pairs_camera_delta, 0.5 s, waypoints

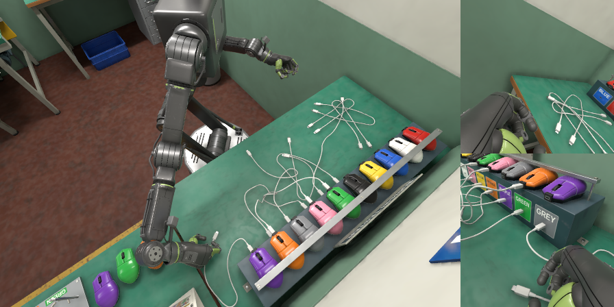R -72 304 783, 26 1 96, 90 36 -25, 9, tips 18 30 106, 18 64 108, 6 43 74, -10 40 66, -21 39 60. L 283 -356 1046, 40 92 1, -90 40 -17, 10, tips 17 -29 106, 17 -65 108, 6 -43 74, -10 -40 66, -21 -39 59. Base. Camera 855, -5 -48 -87

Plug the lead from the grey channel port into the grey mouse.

R: position x=+8 y=-1 z=+12 rotation rx=-0.1 ry=-0.2 rz=+0.0 grip=+3 thumb thumb_x=+0 thumb_y=-2 thumb_z=+0 index index_x=+0 index_y=+2 index_z=+0 middle middle_x=+0 middle_y=+0 middle_z=+0 ring ring_x=+0 ring_y=+1 ring_z=-2 little little_x=+0 little_y=+0 little_z=+0 | L: position x=+0 y=+0 z=+0 grip=+1 thumb thumb_x=+0 thumb_y=+1 thumb_z=+0 index index_x=+0 index_y=+0 index_z=+0 middle middle_x=+0 middle_y=+0 middle_z=+0 ring ring_x=+0 ring_y=+0 ring_z=+0 little little_x=+1 little_y=+0 little_z=-1 | base forward=+0 left=+0 turn_left=+0.0
